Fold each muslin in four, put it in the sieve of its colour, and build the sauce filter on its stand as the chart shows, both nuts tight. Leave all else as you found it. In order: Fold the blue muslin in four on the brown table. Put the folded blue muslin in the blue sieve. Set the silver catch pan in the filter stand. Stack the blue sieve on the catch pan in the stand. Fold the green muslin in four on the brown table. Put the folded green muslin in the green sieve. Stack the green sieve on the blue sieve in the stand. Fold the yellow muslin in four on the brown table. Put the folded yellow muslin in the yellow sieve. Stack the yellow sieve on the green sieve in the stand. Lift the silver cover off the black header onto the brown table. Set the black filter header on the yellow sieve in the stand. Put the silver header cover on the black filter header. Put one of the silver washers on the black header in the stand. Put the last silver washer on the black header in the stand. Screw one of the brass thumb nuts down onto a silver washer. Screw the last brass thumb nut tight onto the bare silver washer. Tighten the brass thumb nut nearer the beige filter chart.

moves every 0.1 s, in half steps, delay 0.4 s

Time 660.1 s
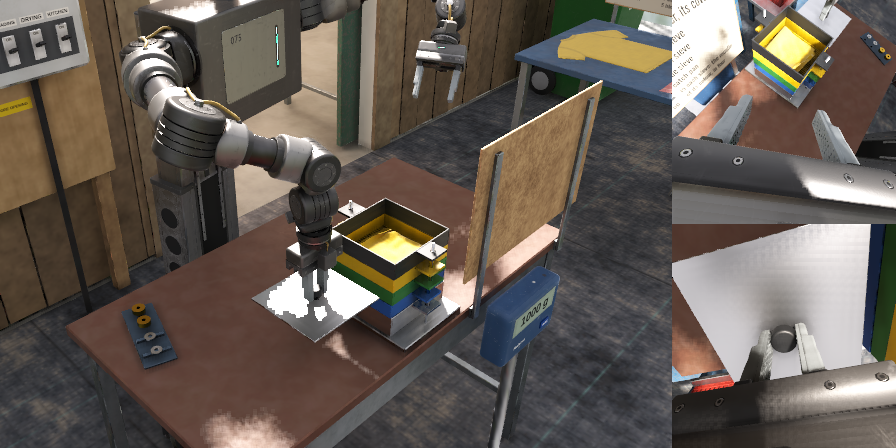C534 R489725523501600499569500572027e439627503 L555665626478571433405500531071e563619735

R520448518e514464513
R528450527e525464519
R538454537e537464526
R545460544e547462533
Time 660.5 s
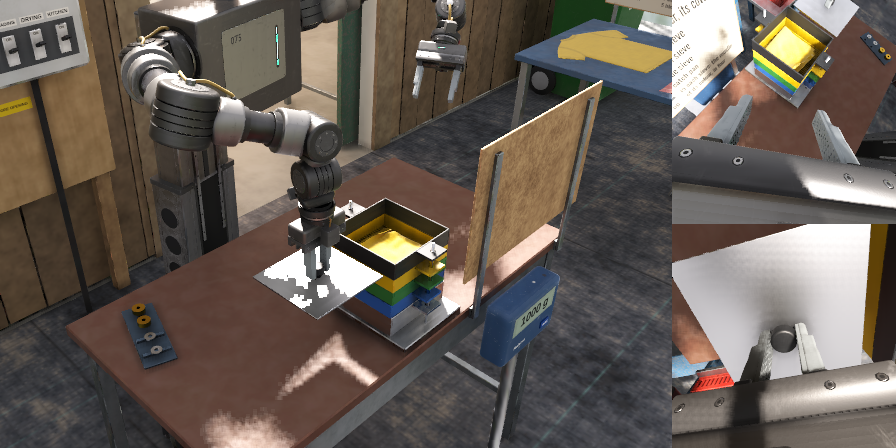C534 R491712524501600499570500572027e438619504 L555665626478571433405500531071e563619735

R547472548e553464539
R546484546e552476537
R547492548e551490535
R547498548e551498535
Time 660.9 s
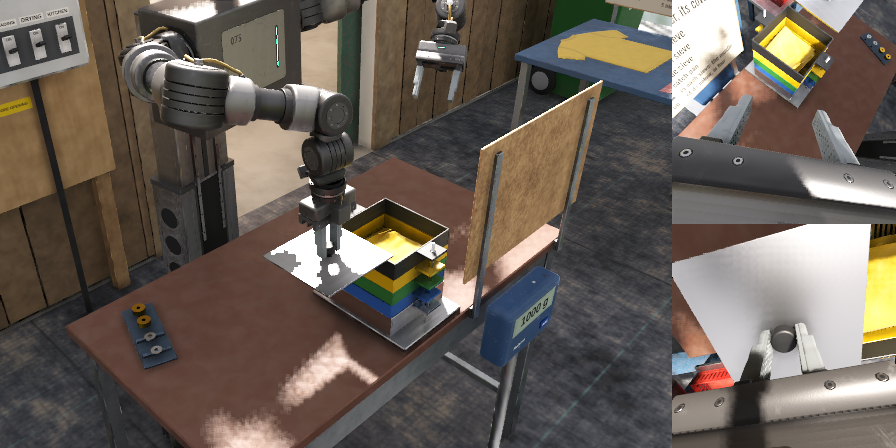C534 R496703529500600499570500572027e442613507 L555665626478571433405500531071e563619735

R548500549e552502537
R548498549500498500500e550502538
R548498552e550500541
R547498550
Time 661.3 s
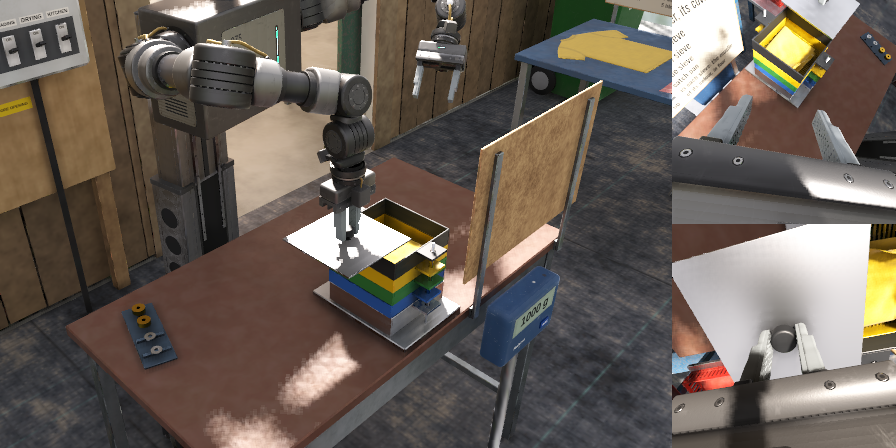C534 R506700538500600499570500572027e453608514 L555665626478571433405500531071e563619735

R546500549
R545502547
R541508542
R536514538
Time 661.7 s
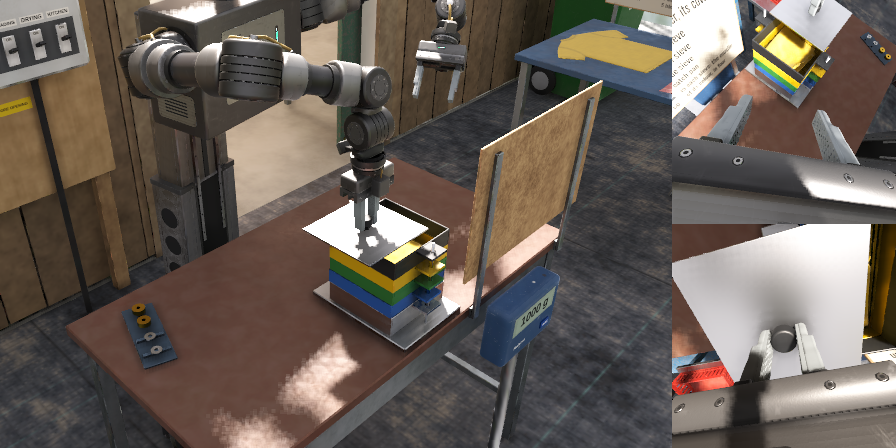C534 R516700548500600499569500572027e463608522 L555665626478571433405500531071e563619735

R528522530
R519524521
R510516510
hold
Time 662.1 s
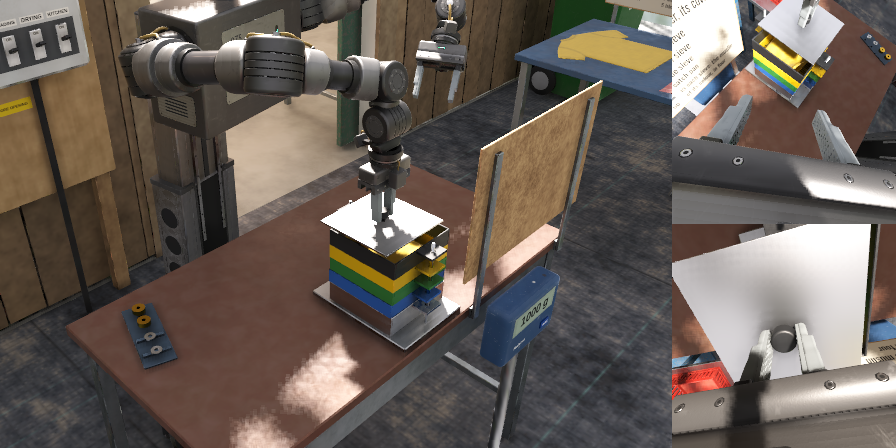C534 R524702557500600499569500572027e472610531 L555665626478571433405500531071e563619735

R500498500
hold
hold
R500498500502500499500
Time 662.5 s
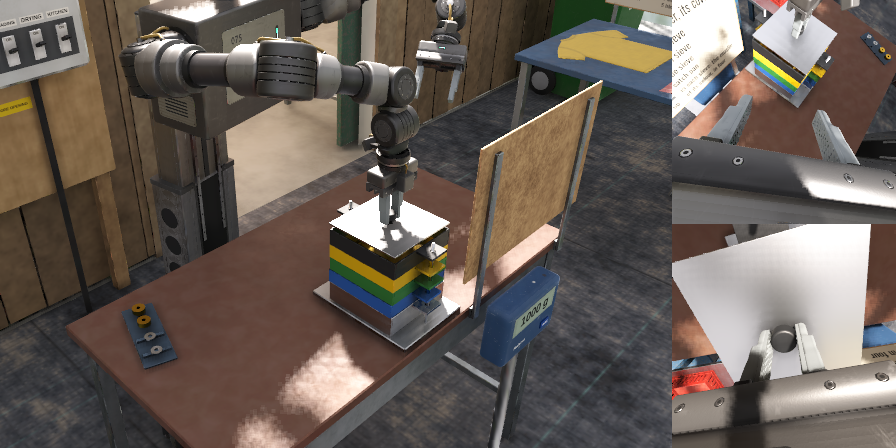C534 R528706561500600499569500572027e477613535 L555665626478571433405500531071e563619735

R501502502
R501504502503502501500
R501504502
R500504500
R500504500
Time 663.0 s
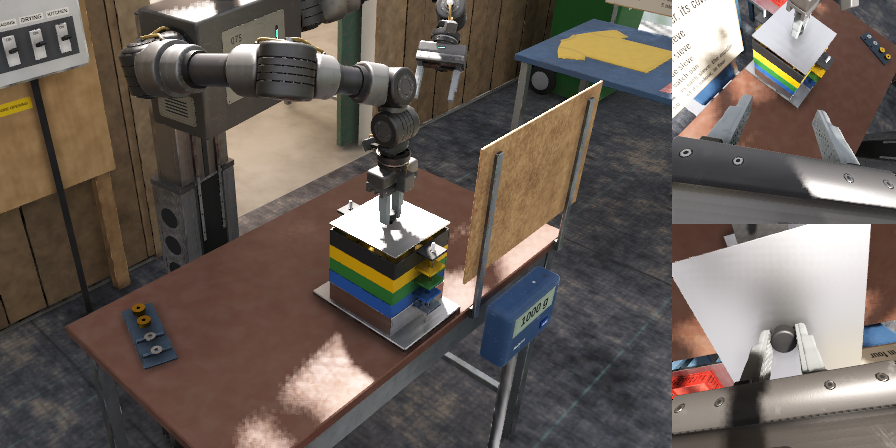C534 R528706561501600500569500572027e477613535 L555665626478571433405500531071e563619735

R500504500
R500504500
R497506499
R497506499
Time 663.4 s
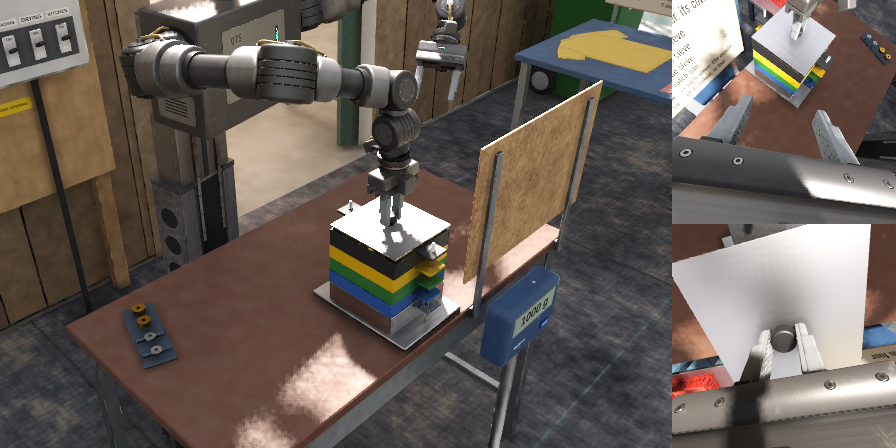C534 R528707561500600501570499572027e477615535 L555665626478571433405500531071e563619735

R500504500
R500504500502500499500
R500508500
R500498500500500500500
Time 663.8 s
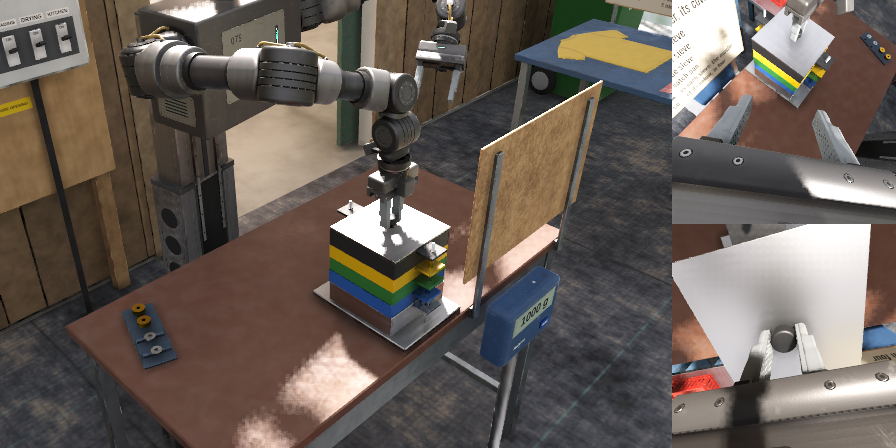C534 R528709561500600501569499572027e478616535 L555665626478571433405500531071e563619735

hold
hold
hold
hold
